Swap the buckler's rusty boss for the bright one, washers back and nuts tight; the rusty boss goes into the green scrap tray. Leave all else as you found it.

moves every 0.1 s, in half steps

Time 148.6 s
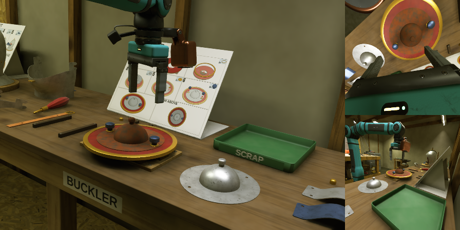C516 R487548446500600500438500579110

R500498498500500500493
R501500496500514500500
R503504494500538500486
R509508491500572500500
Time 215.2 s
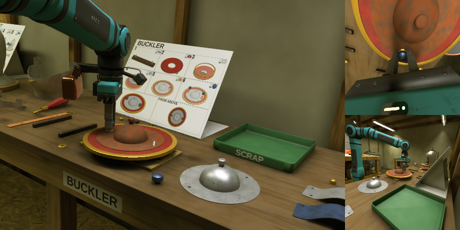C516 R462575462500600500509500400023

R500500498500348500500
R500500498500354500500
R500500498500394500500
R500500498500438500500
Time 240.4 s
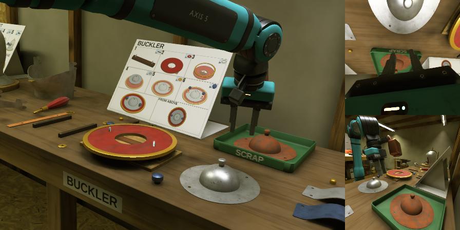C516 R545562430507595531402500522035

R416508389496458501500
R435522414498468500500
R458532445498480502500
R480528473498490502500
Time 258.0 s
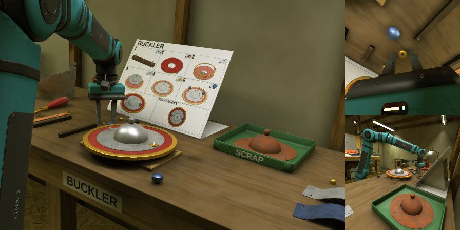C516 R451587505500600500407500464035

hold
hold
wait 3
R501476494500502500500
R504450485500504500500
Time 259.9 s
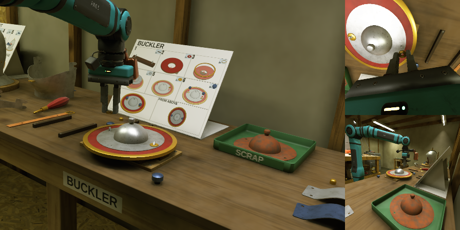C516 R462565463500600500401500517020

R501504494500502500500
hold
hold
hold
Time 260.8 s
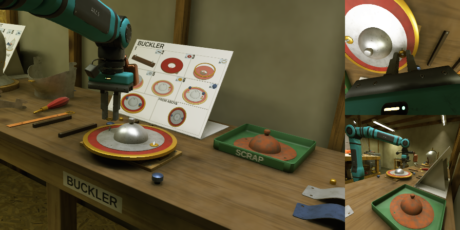C516 R462570463500600500402500517020

R500536498
R500530498
R500522498
R499518496
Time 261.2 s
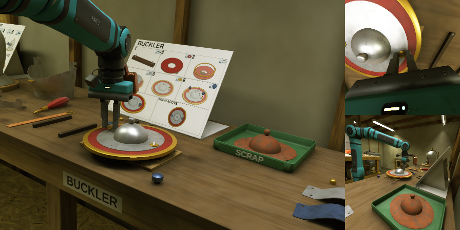C516 R462575463500600500402500517020

R499512496
hold
hold
hold
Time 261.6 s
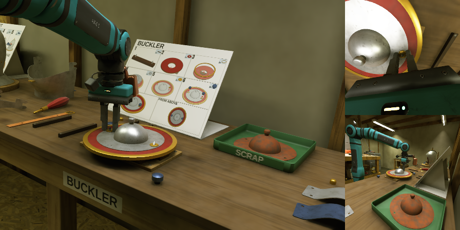C516 R462577462500600500402500517020

R500500498500500500515
hold
R500498498
hold
R500488498500498500500
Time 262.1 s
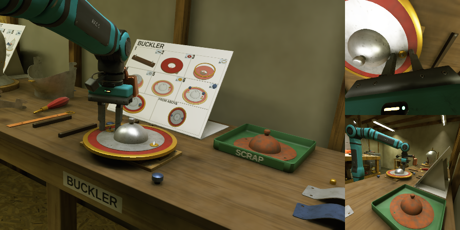C516 R462578462500600500402500517035

R500472500500496500500
R496460515500478500500
R493456537500448500500
R489462564500414500500
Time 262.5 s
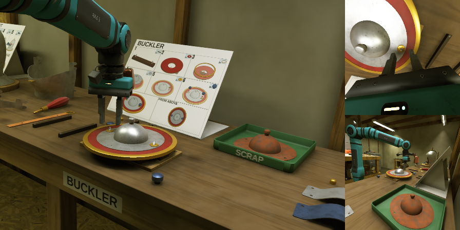C516 R462572466500600500400500502035

R485472583500390500500
R483482591500376500500
R481492596500372500500
R483502593500374502500
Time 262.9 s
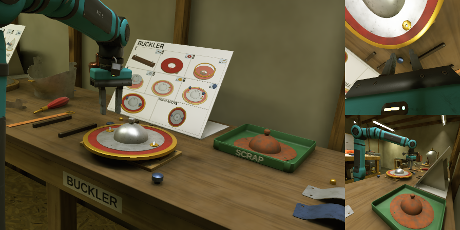C516 R459570480500600499420500440035

R484514589500380502500
R486526573502400502500
R491536548502432500500
R495534523502464500500
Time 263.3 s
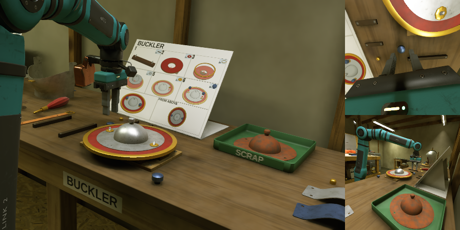C516 R457574492500600500460500408035

hold
hold
hold
hold
R500512498
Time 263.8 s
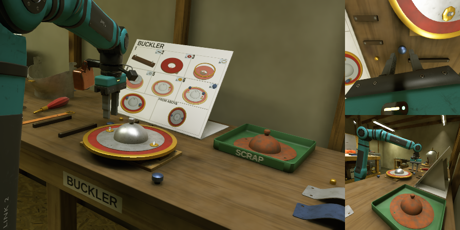C516 R457576492500600500464500407035

R502526498
R502540498
R502542498
R500536498
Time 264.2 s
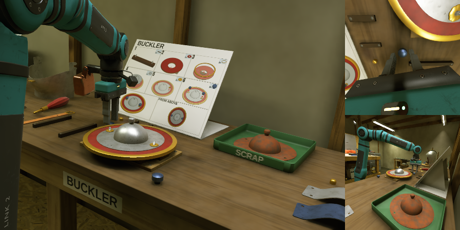C516 R457582492500600500463500407035

R500526498
hold
hold
hold
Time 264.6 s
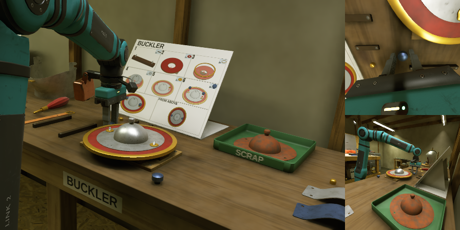C516 R457585492500600500463500407035

R500498498500500500465
hold
hold
hold
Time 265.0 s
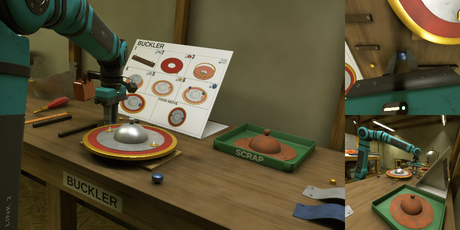C516 R457585492500600500463500407023

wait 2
R499476494500498500500
R501452490500490500500
R504422471500466500500
R509404448500436500500
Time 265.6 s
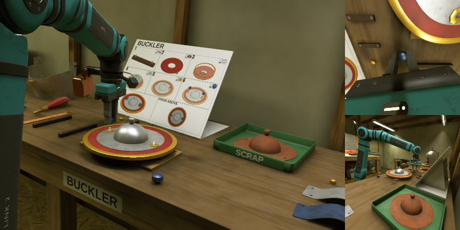C516 R457580491500600500469500405023

R512404426500406500500
R516414409500386500500
R516434399500374500500
R516450397500370500500
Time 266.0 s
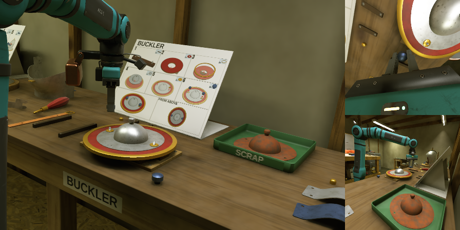C516 R460567479500600501524501403023

R514470401498376500500
R514488411498388498500
R509512434498418498500
R506526457500448498500
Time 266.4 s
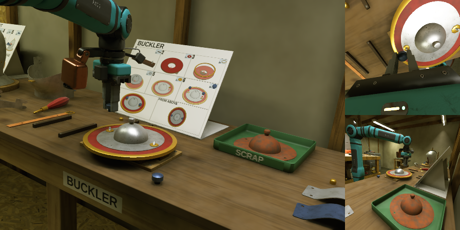C516 R462564465500600500576500435023

R503526477
R501516490500490500500
hold
hold
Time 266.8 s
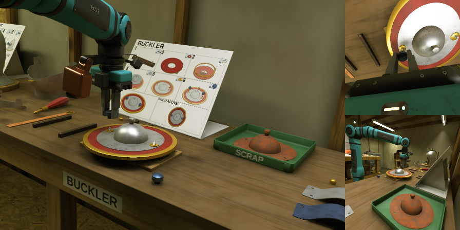C516 R462567462500600500583500444023

hold
R500514498
R500528498
R500536498
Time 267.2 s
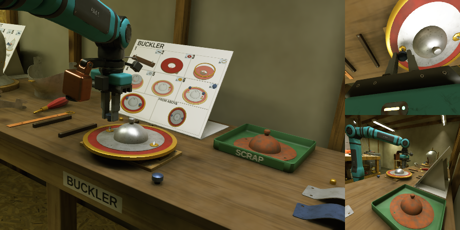C516 R462569462500600500583500444023

R500532498
R500526498
R500520498
R499512496
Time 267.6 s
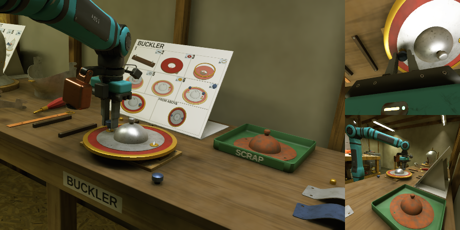C516 R462575462500600500583500444023

R499506496
hold
hold
R500502498500546500500
R500502498500594500500
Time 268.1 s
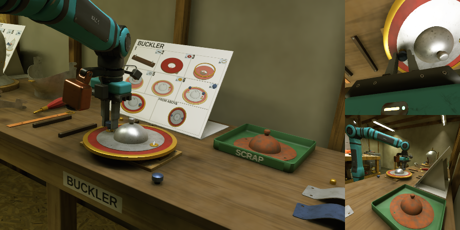C516 R462575462500600500581500441023

R500502498500632502500
R500502498500648502500
R500502498500652500500
R500502498500654500500
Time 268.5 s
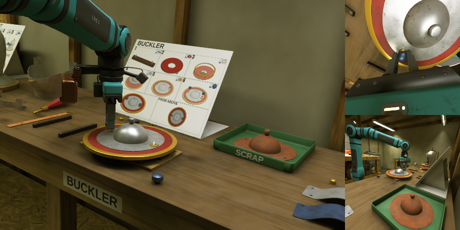C516 R462575462500600500519500402023

R500500498500654500500
R500500498500654500500
R500500498500654500500
R500500498502654500500
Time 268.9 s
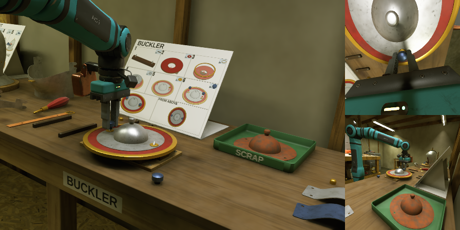C516 R462575462500600499440499420023

R500500498502654500500
R500500498502654500500
R500500498500654500500
R500500498500654500500
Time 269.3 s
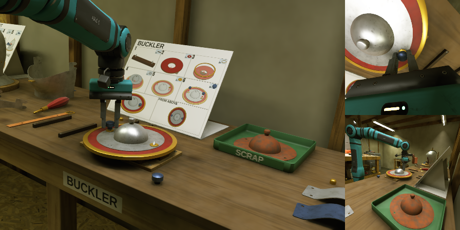C516 R462575462500600500400500490023

R500500498500654500500
R500500498500654500500
R500500498500654500500
R500500498500654500500
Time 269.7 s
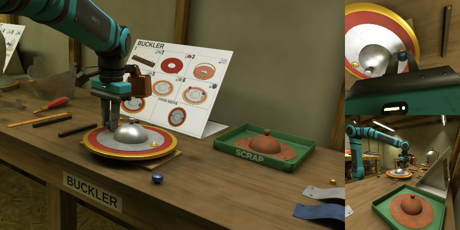C516 R462575462500600500426500567023

R500500498500654500500
R500500498500654500500
R500500498500654500500
R500500498500654500500
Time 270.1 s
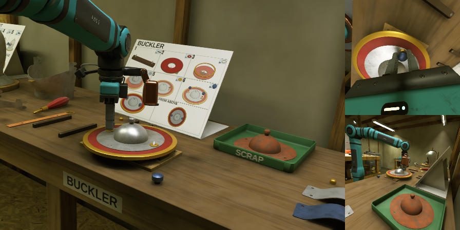C516 R462575462500600500501500600023

R500500498500654500500
R500500498500656500500
R500500498500656500500
R500500498500648500500
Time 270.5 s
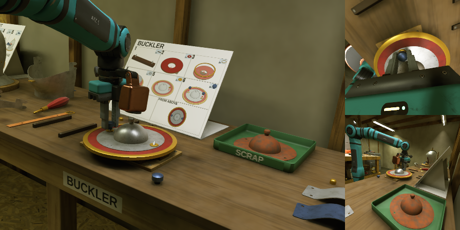C516 R462575462500600500575500566023

R500500498500608502500
hold
hold
R499500496500508500500
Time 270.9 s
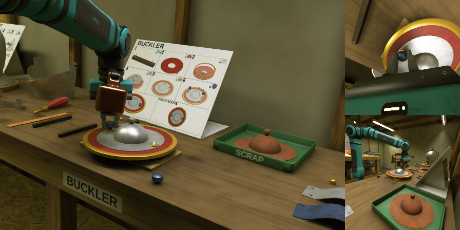C516 R462575462500600500597500526023

hold
hold
hold
R499500496500500500512
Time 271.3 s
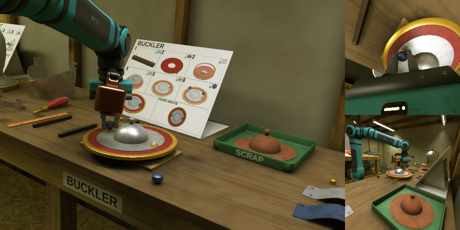C516 R462575462500600500597500525023

R499500496500492500500
R500500498500452500500
R500498498500408500500
R500498498500372500500
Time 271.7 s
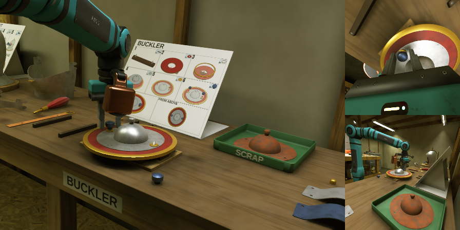C516 R462575462500600500586500551035

R500496498500356500500
R500496498500350500500
R500496498500350500500
R499498496500348500500
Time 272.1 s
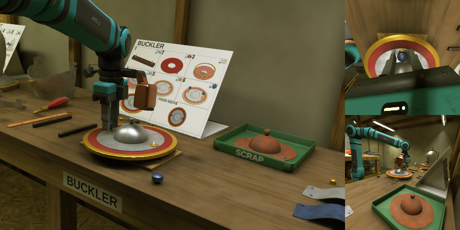C516 R462575463500600499522501598035

R499498496502348500500
R499498496502348500500
R500496498502348500500
R500498498502350500500
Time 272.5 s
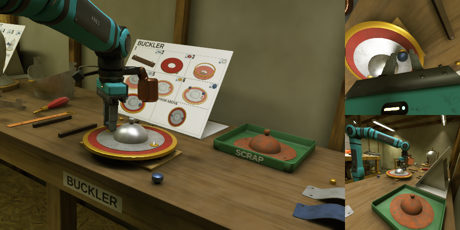C516 R462575462500600500452500587035

R500498498500350500500
R500498498500348500500
R500496498500348500500
R500496498500348502500
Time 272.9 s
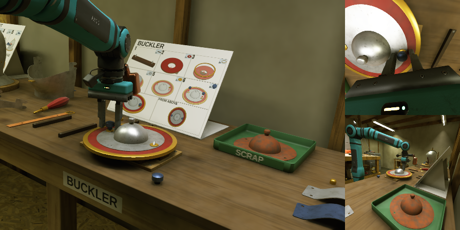C516 R462575463500600499401500513035

R499496496500348502500
R499498496500348502500
R499498496502348502500
R500498498502350502500
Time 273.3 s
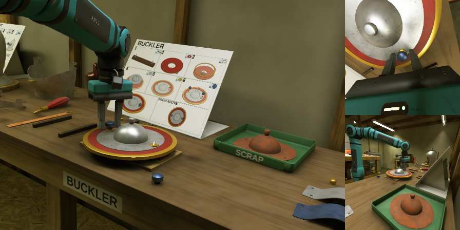C516 R462575462500600500417500444035

R500498498500350500500
R500498498500348500500
R500498498500348500500
R500496498500348500500
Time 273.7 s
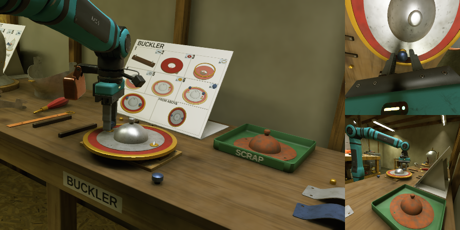C516 R462575462500600500486500401035

R500496498500348500500
R500498498500348500500
R500498498500356500500
R500498498500392500500
